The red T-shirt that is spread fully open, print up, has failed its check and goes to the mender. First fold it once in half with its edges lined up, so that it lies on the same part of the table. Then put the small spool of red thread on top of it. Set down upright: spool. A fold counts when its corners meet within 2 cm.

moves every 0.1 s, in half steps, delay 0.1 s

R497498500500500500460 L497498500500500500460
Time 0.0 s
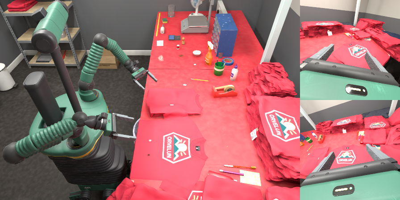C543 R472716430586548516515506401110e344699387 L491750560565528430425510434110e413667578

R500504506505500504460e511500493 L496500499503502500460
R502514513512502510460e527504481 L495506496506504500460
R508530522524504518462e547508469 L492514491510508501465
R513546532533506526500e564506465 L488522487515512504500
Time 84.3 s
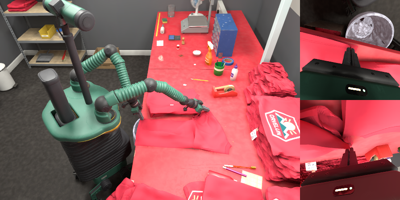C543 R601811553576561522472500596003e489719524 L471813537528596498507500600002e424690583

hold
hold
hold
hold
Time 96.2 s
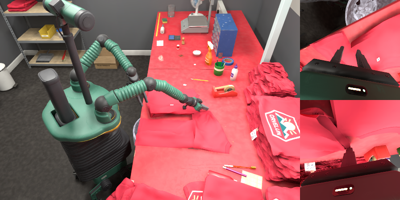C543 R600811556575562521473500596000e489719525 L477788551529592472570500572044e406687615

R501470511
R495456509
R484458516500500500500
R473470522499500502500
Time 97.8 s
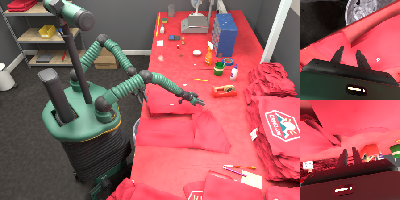C543 R592803562573564522473497596026e484709530 L477788551529591472570500572044e406687615

R507518443509500502500
R510528464506500502500
R508532481
R506524490503500500500
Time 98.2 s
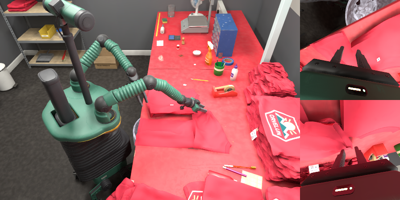C543 R594808551572564525473492596034e489709517 L477788551529592472570500572044e406687615

R501512496
hold
hold
hold
hold
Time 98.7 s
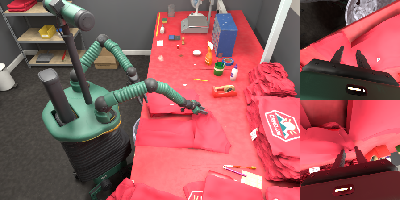C543 R595811550572564526473491596034e491713515 L477788551529592472570500572044e406687615

R499498502500500500497
R499500502
R497500500500498500497
hold
R497496500500500500497
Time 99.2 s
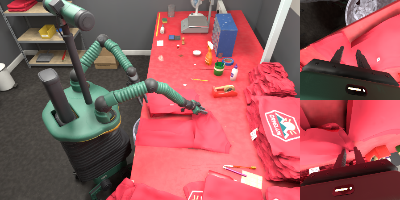C543 R595812550572564526473491596028e491714515 L477788551529592472570500572044e406687615

hold
R497496500500500500497
hold
R497496500500500500497
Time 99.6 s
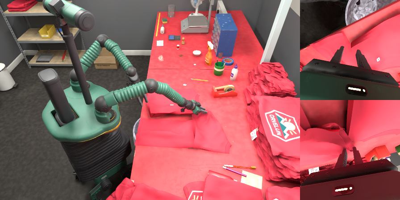C543 R595812550572564526473491596022e491714514 L477788551529592472570500572044e406687615

hold
R497496500500500500497
hold
R497496500498500499497
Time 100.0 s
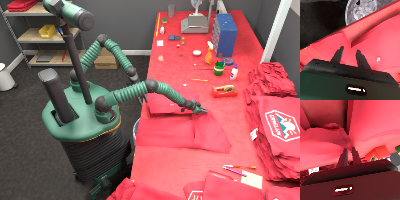C543 R595812550572564526473491596016e491714514 L477788551529592472570500572044e406687615

hold
R497494500500500500497
hold
R497496500501500498497
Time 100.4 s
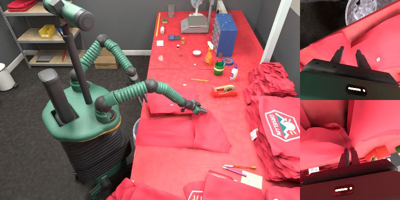C543 R595812550572564526473492596010e491714515 L477788551529592472570500572044e406687615

R497496500
R497496500500500500497
hold
hold
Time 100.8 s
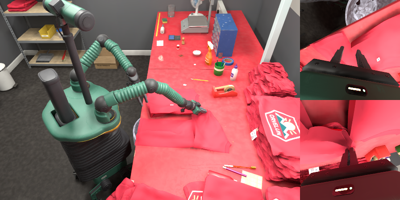C543 R595812550572564526473491596004e491714514 L477788551529592472570500572044e406687615

hold
hold
R497494500500500500510
R494488500
R494478500
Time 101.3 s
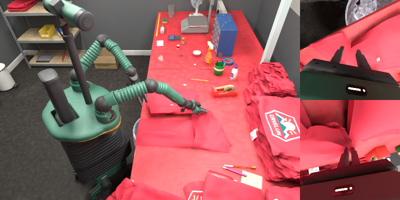C543 R595812550572564526473491596014e491714514 L477788551529592472570500572044e406687615

R493474502
R493472502498500499500
R493466505
R492462509496500499500
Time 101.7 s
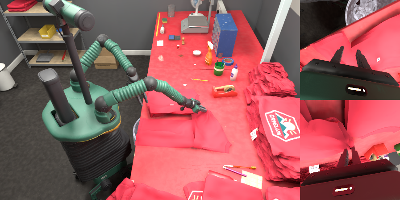C543 R594807550572564526473492596014e490710515 L477788551529592472570500572044e406687615

R489470525491500498500
R488480545491500498500
R489488559491500498500
R492494559494502498500
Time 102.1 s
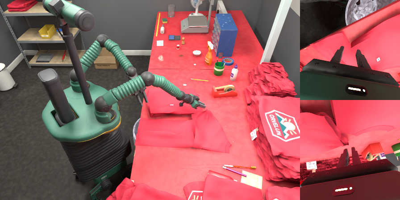C543 R592802557573564523472497596014e487706522 L477788551529592472570500572044e406687615

R493496552497502497500
R495496537497500497500
R496496520
hold
